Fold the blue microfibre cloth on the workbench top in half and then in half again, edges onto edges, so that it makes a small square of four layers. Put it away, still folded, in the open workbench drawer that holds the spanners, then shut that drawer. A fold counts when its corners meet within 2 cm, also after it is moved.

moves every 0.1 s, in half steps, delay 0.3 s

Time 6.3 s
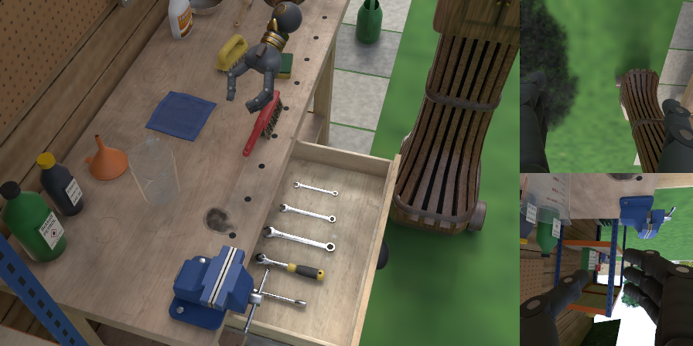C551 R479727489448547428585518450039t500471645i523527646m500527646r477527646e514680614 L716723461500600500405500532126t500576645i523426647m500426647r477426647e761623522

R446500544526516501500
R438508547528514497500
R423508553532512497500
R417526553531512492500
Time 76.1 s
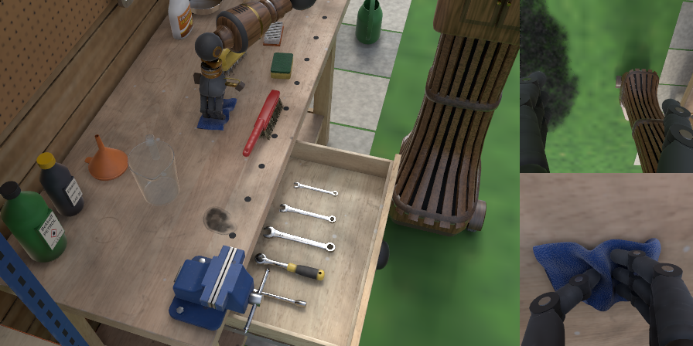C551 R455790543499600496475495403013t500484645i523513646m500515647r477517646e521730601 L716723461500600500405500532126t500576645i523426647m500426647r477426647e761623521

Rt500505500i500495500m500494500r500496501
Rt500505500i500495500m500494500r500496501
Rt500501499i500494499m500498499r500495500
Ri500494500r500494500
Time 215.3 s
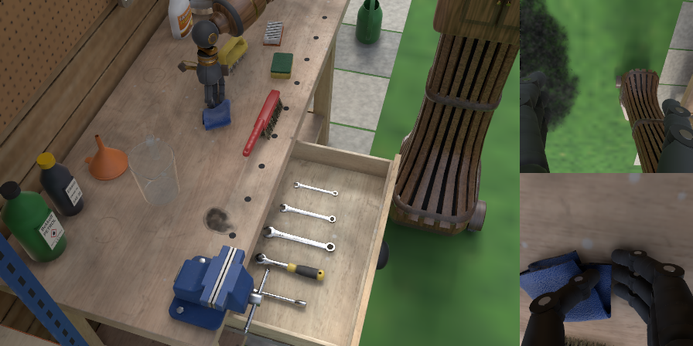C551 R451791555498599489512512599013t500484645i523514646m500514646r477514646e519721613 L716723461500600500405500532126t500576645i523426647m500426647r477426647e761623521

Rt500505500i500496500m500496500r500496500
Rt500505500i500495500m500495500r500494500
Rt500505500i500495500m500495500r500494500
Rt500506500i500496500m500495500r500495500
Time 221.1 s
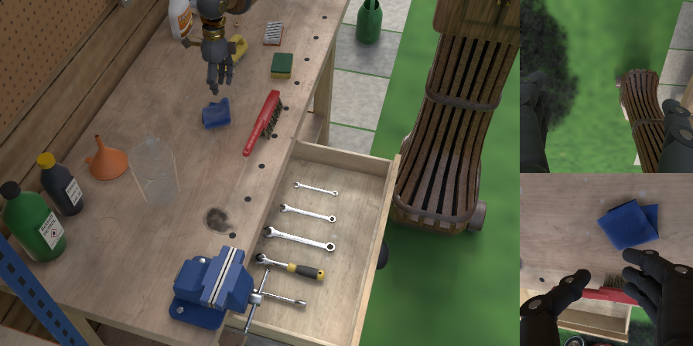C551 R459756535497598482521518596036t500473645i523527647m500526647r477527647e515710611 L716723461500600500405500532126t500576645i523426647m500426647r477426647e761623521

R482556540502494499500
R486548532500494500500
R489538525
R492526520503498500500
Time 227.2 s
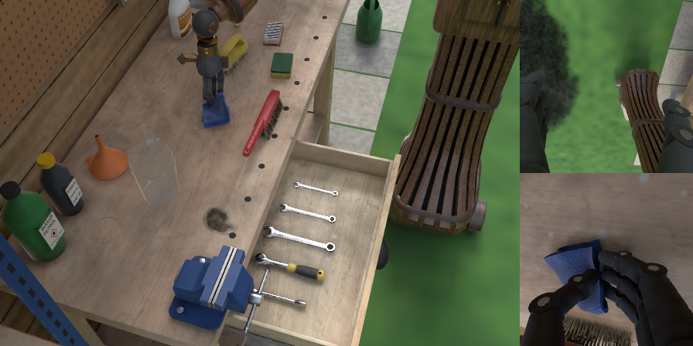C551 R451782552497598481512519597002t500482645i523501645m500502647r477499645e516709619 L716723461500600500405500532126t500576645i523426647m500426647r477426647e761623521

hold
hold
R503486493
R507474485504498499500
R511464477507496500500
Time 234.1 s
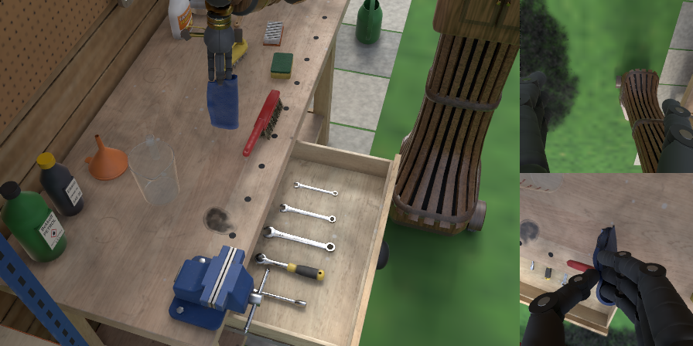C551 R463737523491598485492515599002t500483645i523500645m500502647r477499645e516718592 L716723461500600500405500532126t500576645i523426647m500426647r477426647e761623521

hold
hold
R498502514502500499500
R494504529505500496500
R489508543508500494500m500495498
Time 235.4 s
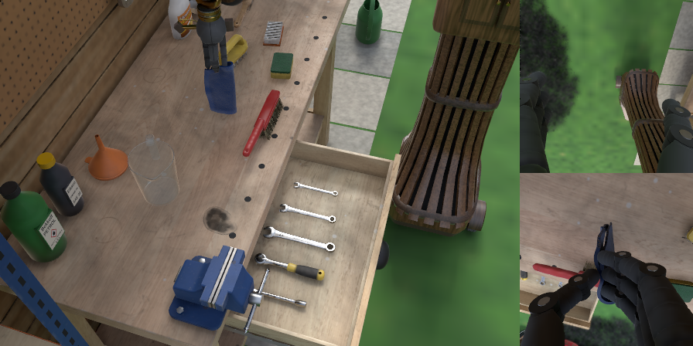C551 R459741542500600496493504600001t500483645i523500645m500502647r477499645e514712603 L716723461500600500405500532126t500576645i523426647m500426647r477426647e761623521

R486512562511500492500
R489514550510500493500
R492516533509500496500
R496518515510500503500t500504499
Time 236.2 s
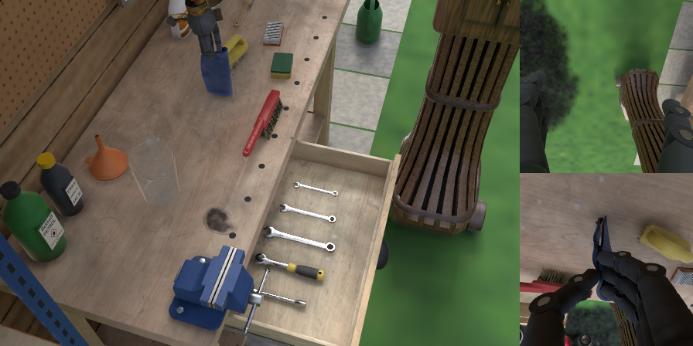C551 R454748564510599510493490599001t500483644i523500645m500502647r477499645e514706610 L716723461500600500405500532126t500576645i523426647m500426647r477426647e761623521

R504516472501498509500
R503514466499498508500
R503512460496498508500
R504510458496498508500
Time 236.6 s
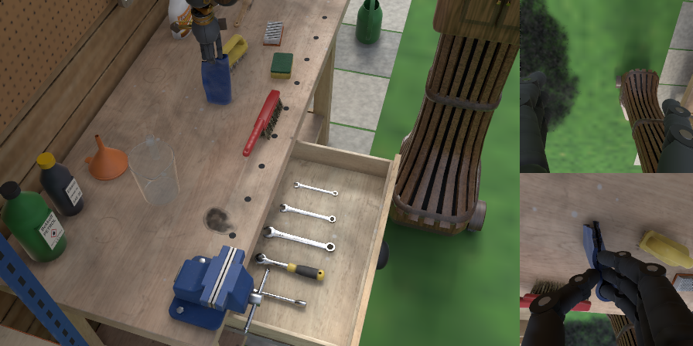C551 R454752561501599516494484599001t500484645i523500645m500502647r477498645e515709610 L716723461500600500405500532126t500576645i523426647m500426647r477426647e761623521

R504510458496498508500
R504514458497500507500
R506518456499500506500
R506522456501498504500
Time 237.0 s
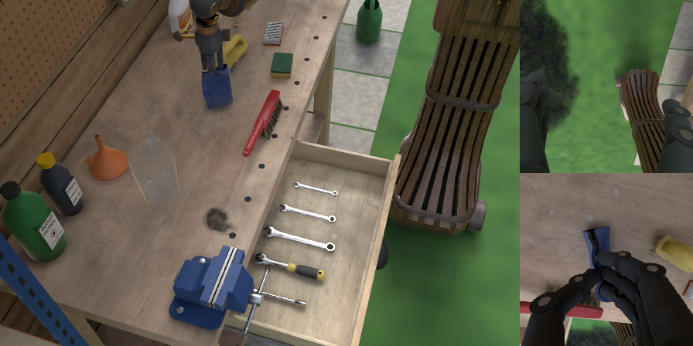C551 R455754554496599514493485599001t500484645i523500645m500502647r477498645e516715606 L716723461500600500405500532126t500576645i523426647m500426647r477426647e761623521

R504522458501498504500
R502524459
R503526460503500500500
R505530462503500498500
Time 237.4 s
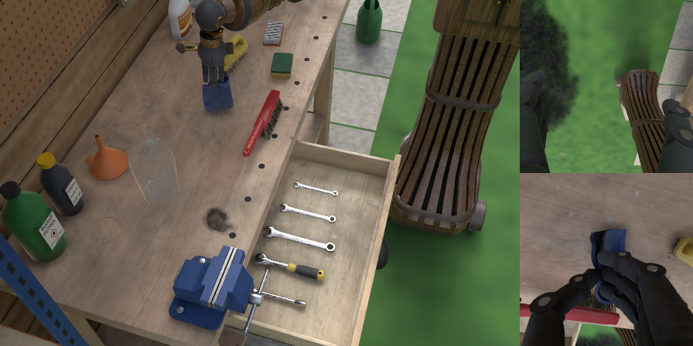C551 R455758545491599513493486599001t500484645i523500645m500502647r477498645e518723597 L716723461500600500405500532126t500576645i523426647m500426647r477426647e761623521

R503532463504502495500
R503530466504502495500
R503526470504500495500
R501514484
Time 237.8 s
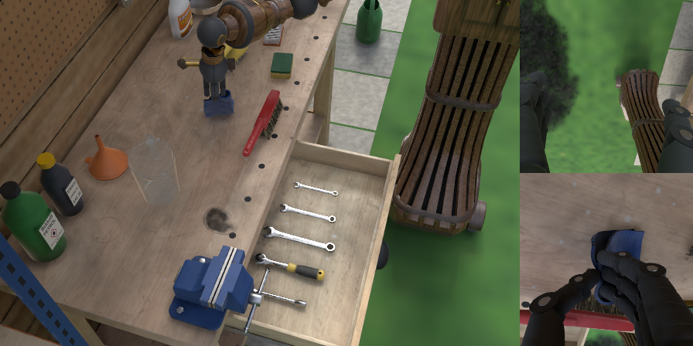C551 R456765535491599514493485599001t500484645i523500645m500502647r477498645e521728585 L716723461500600500405500532126t500576645i523426647m500426647r477426647e761623521

hold
hold
hold
R500500500
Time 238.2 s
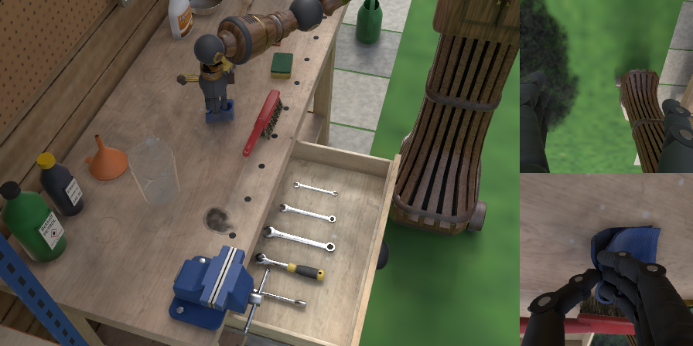C551 R456770529495598517493483598001t500484645i523500645m500502647r477498645e523729574 L716723460500600500405500532126t500576645i523426647m500426647r477426647e761623521

hold
R501504494502500499500
R502514486504502499500
R502524476506502498500
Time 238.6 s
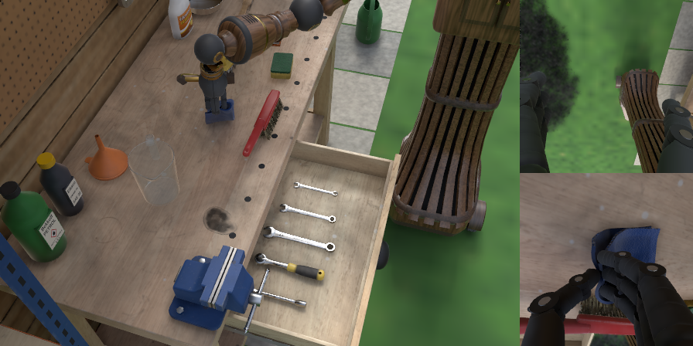C551 R456770529495598517493483598001t500484645i523500645m500502647r477498645e523729574 L716723461500600500405500532126t500576645i523426647m500426647r477426647e761623521

R502530472508500497500
R502532469509500499500
R504532472508500501500
R502530476
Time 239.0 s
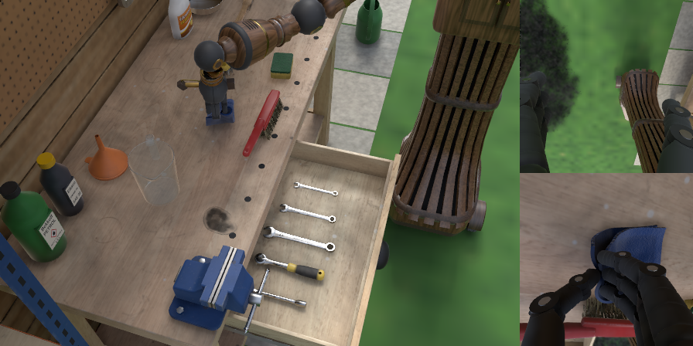C551 R457773527496598520494480598001t500484645i523500645m500503647r477498645e525729568 L716723461500600500405500532126t500576645i523426647m500426647r477426647e761623521

R503530480504498505500
R503528483502498506500
R501528484500498507500
R499518488
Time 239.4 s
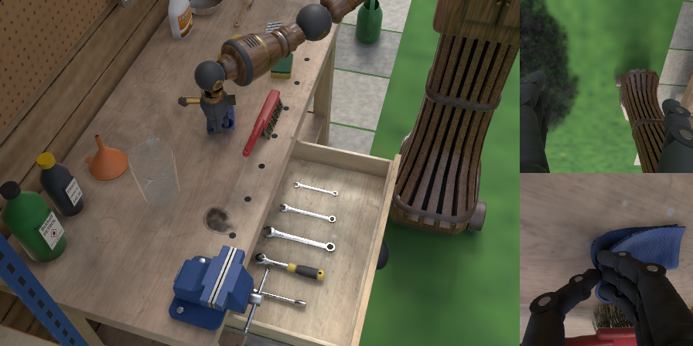C551 R457781521497597525494475597001t500484645i523500645m500503647r477498645e528725557 L716723460500600500405500532126t500576645i523426647m500426647r477426647e761623521

R501510494
hold
R501498502
hold
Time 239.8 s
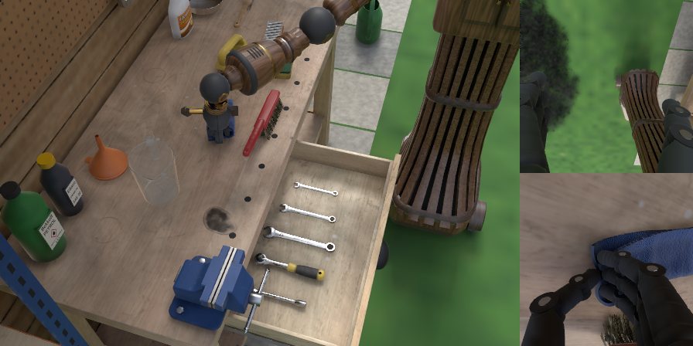C551 R457786517493596526494474596001t500484645i523500645m500503647r477498645e530725554 L716723461500600500405500532126t500576645i523426647m500426647r477426647e761623521

hold
hold
Rt500503499i500502501m500497499r500502501
Rt500497500i500511502m500507500r500512502
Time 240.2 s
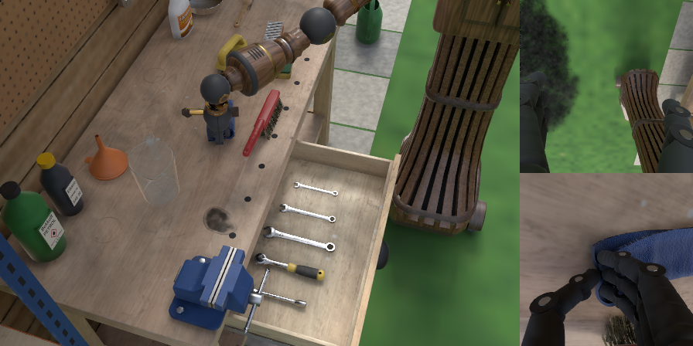C551 R457786517493596526493474596001t500484645i523500645m500503647r477498645e530725554 L716723461500600500405500532126t500576645i523426647m500426647r477426647e761623521

R500498500t500491500i500517501m500519499r500523501
R500498497498500501500t500489500i500521500m500516498r500520500
R500498497497500500500i500518500m500517499r500517500
R500498497496500498500m500510500r500511500
R499496496495500496500
R501494494495500496500i500502500
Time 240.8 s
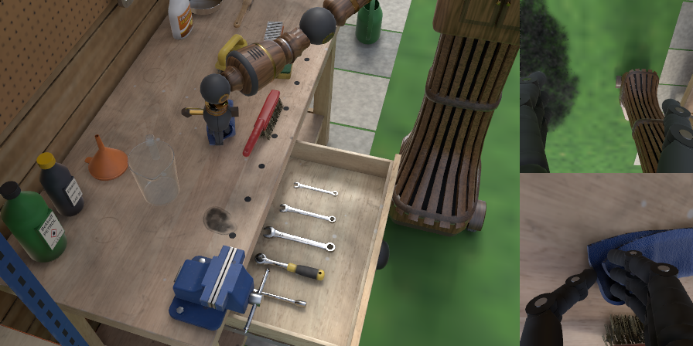C551 R457786517492596525494474596019t500478645i523514646m500515646r477514646e530726554 L716723461500600500405500532126t500576645i523426647m500426647r477426647e761623521

R501494494493502497500
R501494494494502499500
R499494496494500499500
R501494494493500497500
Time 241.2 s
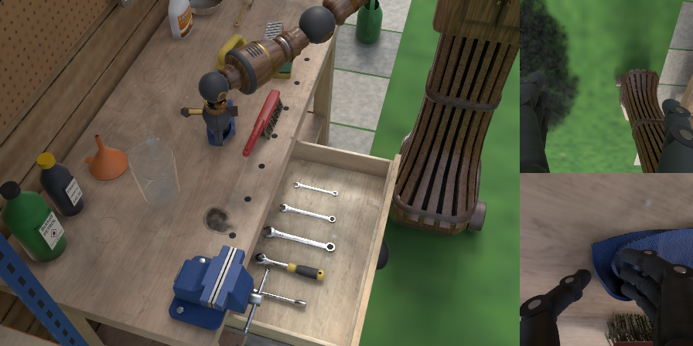C551 R457786516494597522493478597034t500473645i523525647m500524646r477525646e529724554 L716723461500600500405500532126t500576645i523426647m500426647r477426647e761623521

R499496496495500496500
R499494496495500496500
R500484497
R500474500
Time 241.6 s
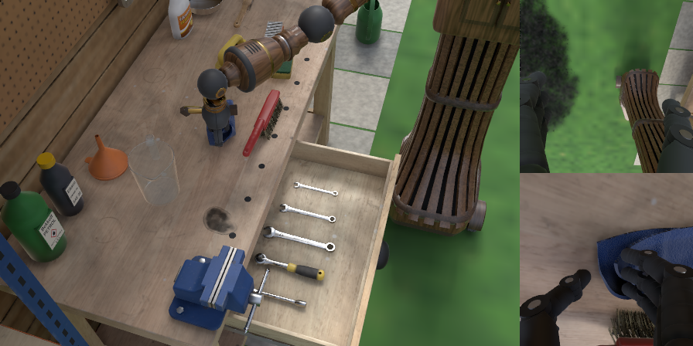C551 R457785514496598517493482598034t500473645i523525646m500525646r477525646e529725555 L716723461500600500405500532126t500576645i523426647m500426647r477426647e761623521

R504470505
R507472513
R513482528503500498500
R515490538506502498500
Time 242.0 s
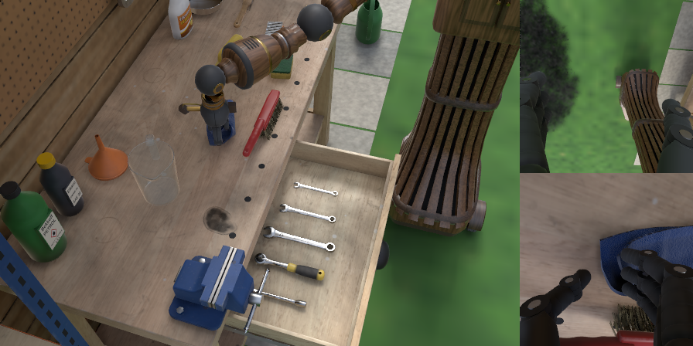C551 R457782514497599515493485599034t500473645i523525646m500525646r477525646e528724556 L716723461500600500405500532126t500576645i523426647m500426647r477426647e761623521

R517496537506502498500
R515498531
R508500519502500499500
hold
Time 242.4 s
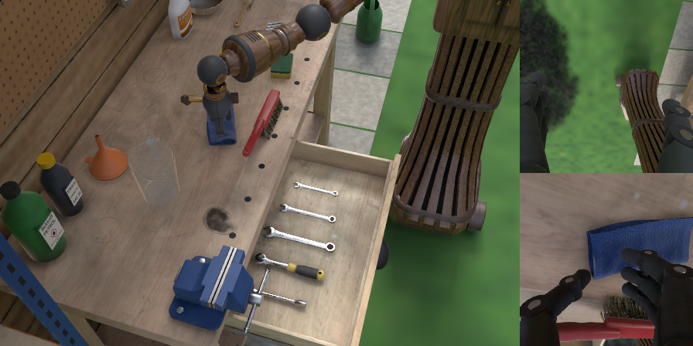C551 R459777518498599517493483598034t500473645i523525646m500525646r477525646e527729563 L716723461500600500405500532126t500576645i523426647m500426647r477426647e761623521

hold
hold
R493508515494500499500t500496500i500504500m500505500r500504500
R487516534486502498500
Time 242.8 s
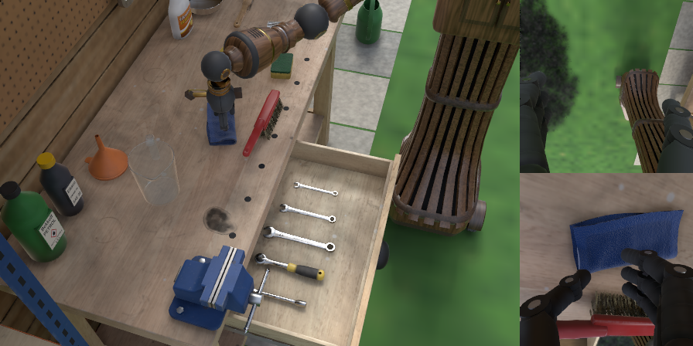C551 R462777523498598519494481598034t500473645i523525646m500525646r477525646e527732568 L716723461500600500405500532126t500576645i523426647m500426647r477426647e761623521

R483520545480502497500m500504500
R482520547479502498500
R485522538482502498500
R492522526487502499500
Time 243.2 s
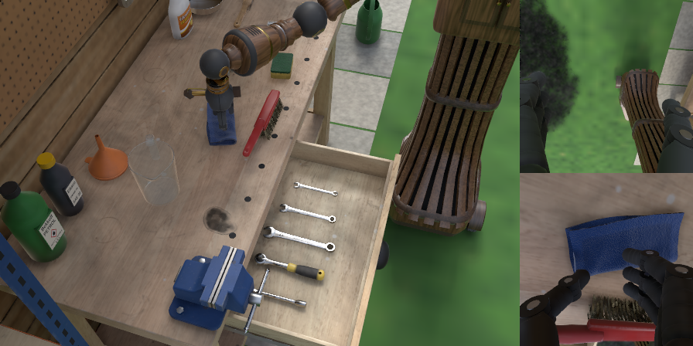C551 R461778525499599516494484598037t500472645i523527646m500527646r477527647e525733574 L716723460500600500405500532126t500576645i523426647m500426647r477426647e761623521

R495524514
R497528507502500499500
R500530503504500499500
R500526500504500502500
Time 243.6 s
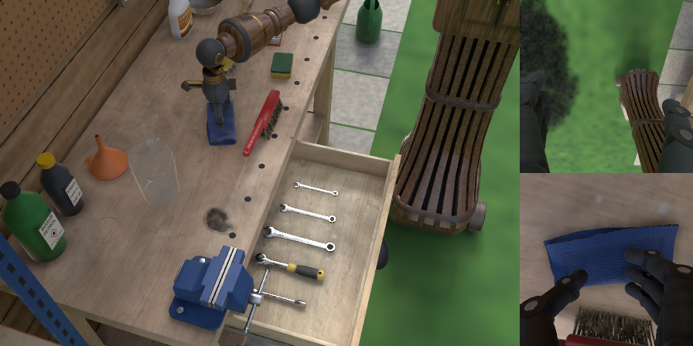C551 R458784534500600502495498600042t500469645i523529647m500529646r477529647e522732588 L716723461500600500405500532126t500576645i523426647m500426647r477426647e761623521

R500516500
hold
R501506502502500499500
hold
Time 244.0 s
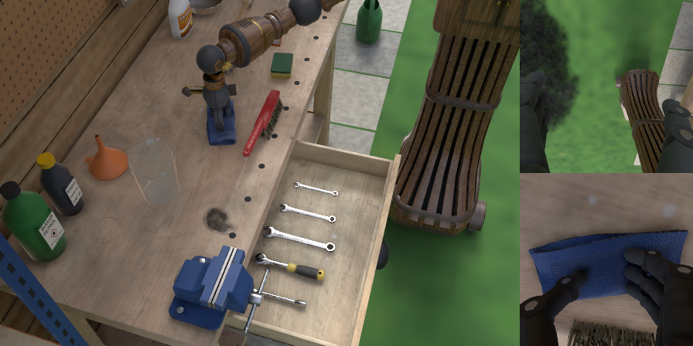C551 R457790534500600503495497600042t500469645i523529646m500529646r477529647e523734587 L716723461500600500405500532126t500576645i523426647m500426647r477426647e761623521

hold
Rt500503500i500496500m500496500r500496500
Rt500504500
Ri500496500m500496500r500495500
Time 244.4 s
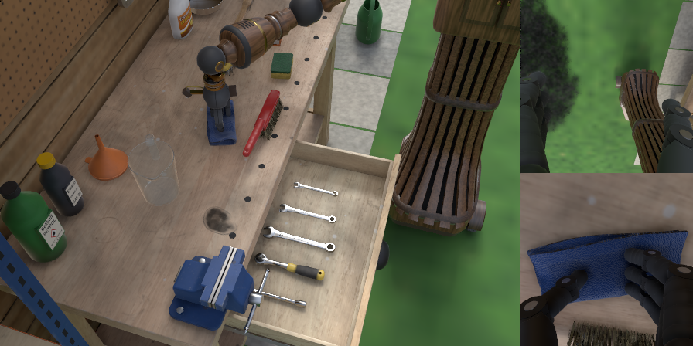C551 R457790534500600504495496600042t500469644i523529646m500529646r477529646e524734586 L716723461500600500405500532126t500576645i523426647m500426647r477426647e761623521

Rt500504500i500496500m500496500r500496500
Rt500504500i500496500m500496500r500496500
Ri500496500m500496500r500496500
Rt500504500i500496500m500496500r500496500
Ri500496500m500496500r500496500
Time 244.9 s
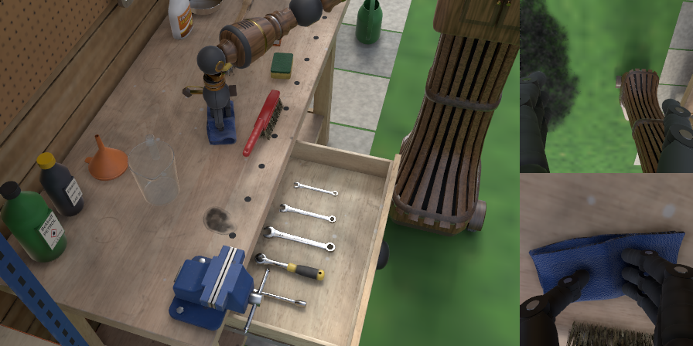C551 R457790534500600504495496600036t500471644i523525646m500525646r477525646e524734587 L716723461500600500405500532126t500576645i523426647m500426647r477426647e761623521

Rt500504500i500496500m500496500r500496500
Ri500496500m500496500r500496500
Rt500504500i500496500m500496500r500496500
Ri500496500m500496500r500496500
Rt500504500i500496500m500496500r500496500
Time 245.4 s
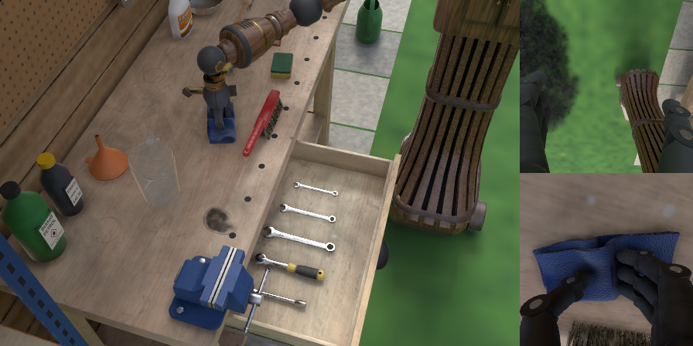C551 R457790534500600504495496600027t500475644i523520646m500520646r477520646e524734587 L716723461500600500405500532126t500576645i523426647m500426647r477426647e761623521

Ri500496500m500496500r500496500
Rt500504500i500496500m500496500r500495500
Ri500496500m500496500
Rt500504500i500496500m500495500r500495500
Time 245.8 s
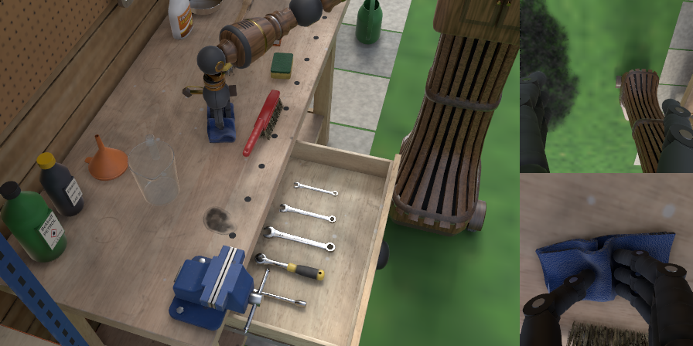C551 R457790535500600504495496600021t500478644i523516646m500516646r477516646e524734587 L716723461500600500405500532126t500576645i523426647m500426647r477426647e761623521

Ri500496500m500495500r500495500
Rt500504500i500495500m500495500r500495500
Rm500495500r500495500
Rt500504501i500495500m500494500r500495500
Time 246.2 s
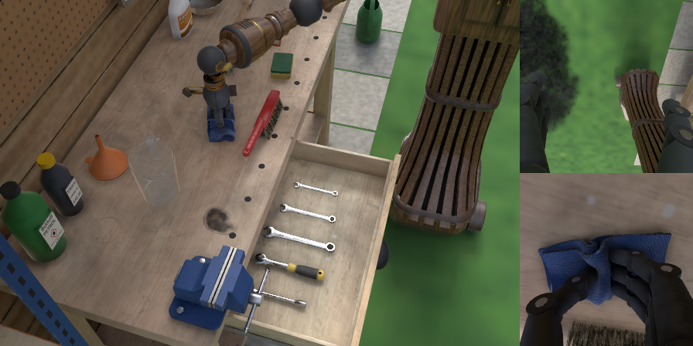C551 R457790535500600504495496600014t500481644i523513646m500513647r477512647e524734587 L716723461500600500405500532126t500576645i523426647m500426647r477426647e761623521

Rt500504500i500495500m500494499r500495500
Rt500500501i500495500m500493499r500494500
Rt500500499i500494500m500492499r500494500
Ri500494499m500497498
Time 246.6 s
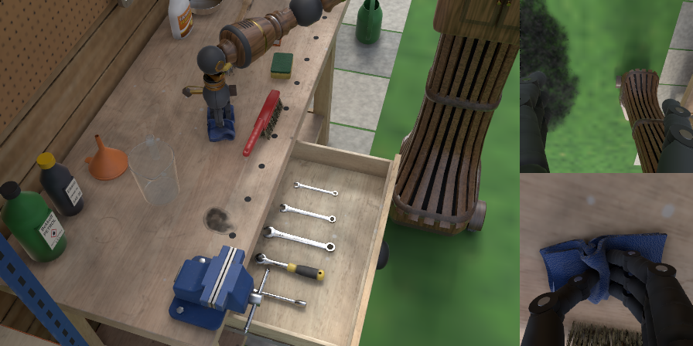C551 R457790535500600504495496600009t500483645i523509647m500510648r477507647e524734587 L716723461500600500405500532126t500576645i523426647m500426647r477426647e761623521

Rt500504499i500498499m500496498r500497499
Rt500508498i500498498m500495498r500497498
Rt500510497i500497498m500494498r500496497
hold
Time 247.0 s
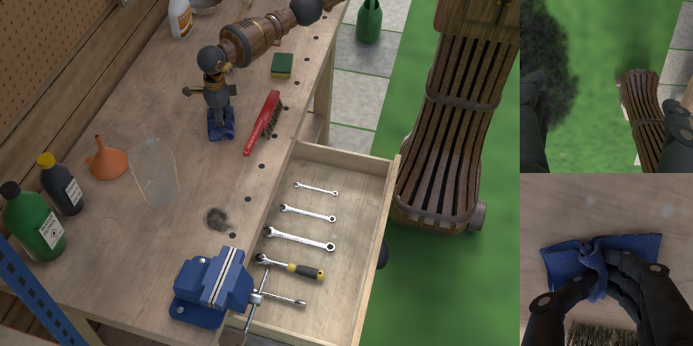C551 R457790535500600504495496600008t500481645i523504647m500507648r477503648e523734587 L716723461500600500405500532126t500576645i523426647m500426647r477426647e761623521

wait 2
R500484500497496500500
R500462500494494499500
R499442498493496500500
R500434497492496499500
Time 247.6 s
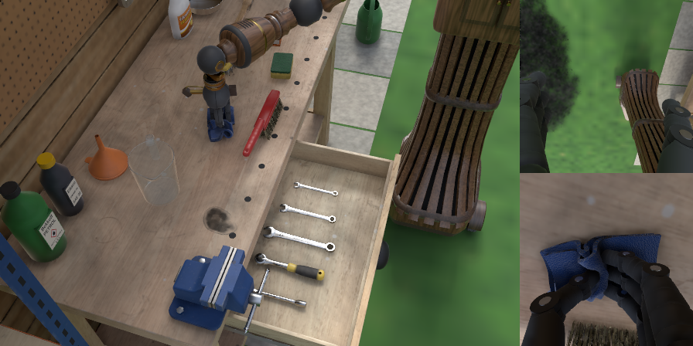C551 R457789535500600504495496600006t500484645i523504646m500507648r477501646e523734587 L716723461500600500405500532126t500576645i523426647m500426647r477426647e761623521

R501436504492498499500
R500450510494500499500
R497478527497500500500
R494502544
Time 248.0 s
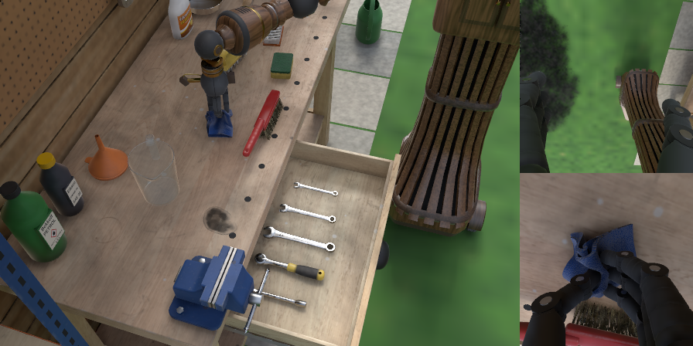C551 R457777534500600498491502600005t500485645i523503646m500508648r477501646e521730591 L716723461500600500405500532126t500576645i523426647m500426647r477426647e761623521

R493518552
R495526555
R497530554502500499500
R495532551
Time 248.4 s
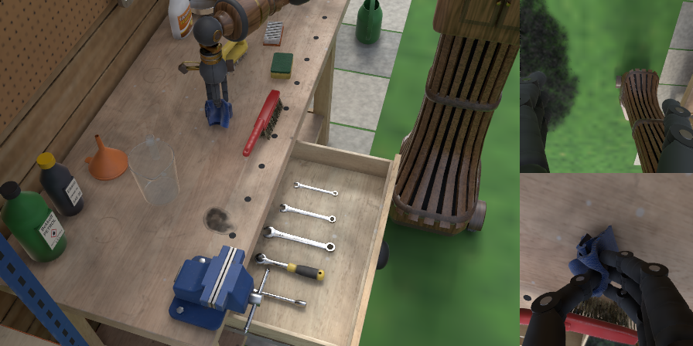C551 R457774541500600497491503600005t500485645i523502646m500508648r477501646e519725600 L716723460500600500405500532126t500576645i523426647m500426647r477426647e761623521

R495532548503502500500
R496530545
R496528542503500500500
R497524540504500499500
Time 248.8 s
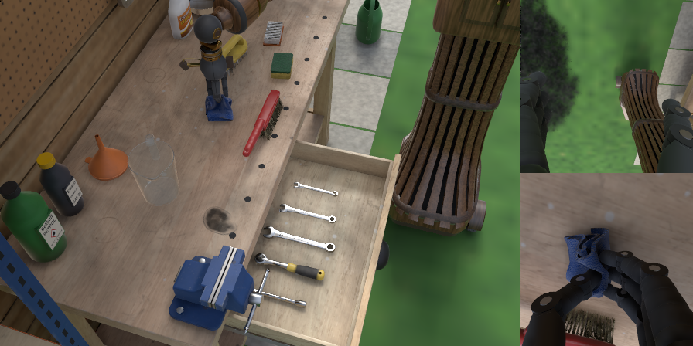C551 R456781552500600498491502600005t500485645i523502646m500508648r477501646e518719611 L716723461500600500405500532126t500576645i523426647m500426647r477426647e761623521

R497518537
R496510532
R498504521
hold
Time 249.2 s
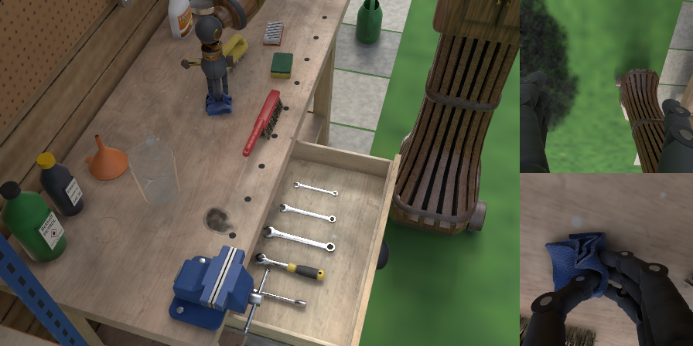C551 R455787560500600500492500600005t500485645i523502646m500508648r477501646e517714617 L716723461500600500405500532126t500576645i523426647m500426647r477426647e761623521

hold
hold
Rt500506498i500500499m500494497
Rt500499499i500507501m500502499r500507501
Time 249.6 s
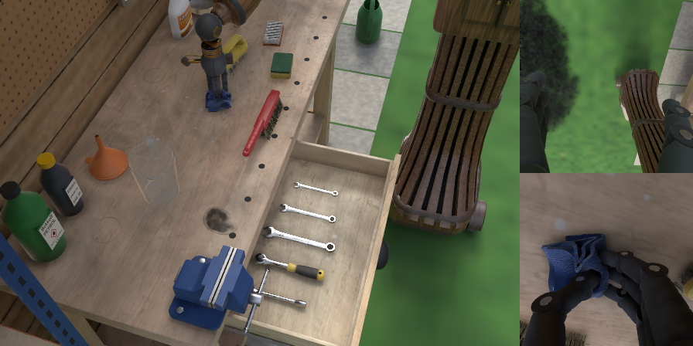C551 R455787564500600500491500600005t500485645i523502646m500508648r477501646e517709619 L716723461500600500405500532126t500576645i523426647m500426647r477426647e761623521

Rt500487501i500522502m500516500r500522502
R501500502501500502500t500479500i500527501m500522499r500526501
R500500503t500478500r500528500
R500498503503500500500t500480500i500517500m500516499
R500498503t500485499
R501500504503500500500i500506500
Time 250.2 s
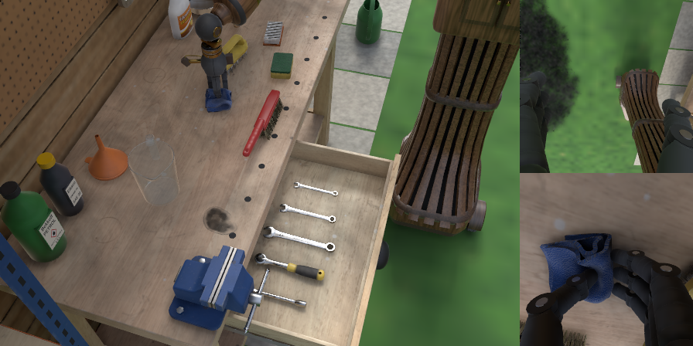C551 R455787564500600501491499600024t500477645i523518647m500519648r477516647e517709619 L716723461500600500405500532126t500576645i523426647m500426647r477426647e761623521

R499498506504500499500t500494500r500502500
R499498506504500499500t500497500
R501498504503500500500t500499500
R500498507504500502500t500501500
